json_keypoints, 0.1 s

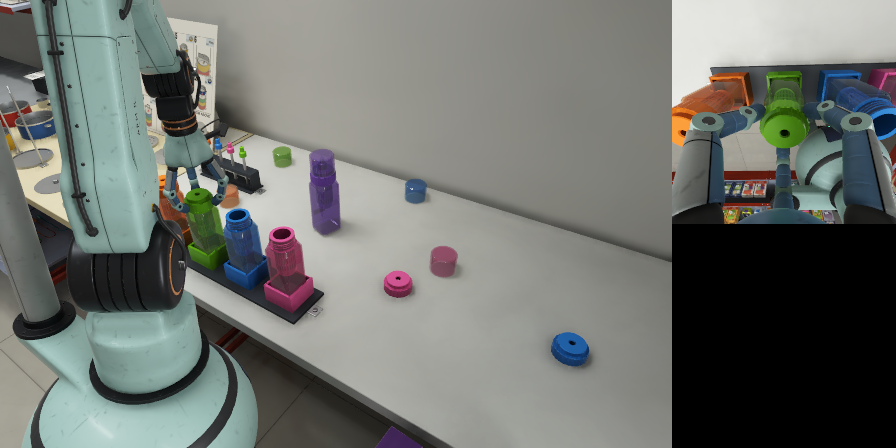R 236 203 159, 0 1 -100, -52 -85 0, 50, tips 0 -32 145, 29 16 146, -30 16 146. Base. Camera -244 -507 671, 64 49 -59, 58 -81 -5
{"arm": {"points": [236.8, 202.3, 278.9, 254.7, 232.9, 159.0, 217.9, 173.2, 158.9], "thumb": [0.0, -32.0, 145.4], "index": [28.5, 16.1, 145.8], "middle": [-30.4, 16.3, 146.3]}, "base": [0.0, 0.0, 0.000]}

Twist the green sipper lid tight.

{"arm": {"points": [236.6, 202.5, 278.8, 255.2, 234.1, 158.9, 217.2, 172.3, 158.7], "thumb": [0.0, -34.2, 145.4], "index": [30.6, 17.1, 145.8], "middle": [-32.5, 17.3, 146.4]}}
